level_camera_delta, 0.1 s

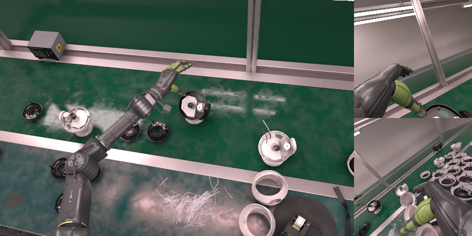R 103 992 125, -41 44 80, 90 4 44, 96, tips 15 -12 123, 21 106 124, 4 106 125, -13 107 122, -28 104 102. L -136 1078 781, 60 68 42, -25 66 -70, 96, tips 15 12 123, 21 -106 124, 4 -106 125, -13 -107 122, -28 -104 102. Camera 1266, -14 86 49, 99 16 0

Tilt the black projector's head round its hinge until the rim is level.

R500500500500500500500 L520506505507507508500
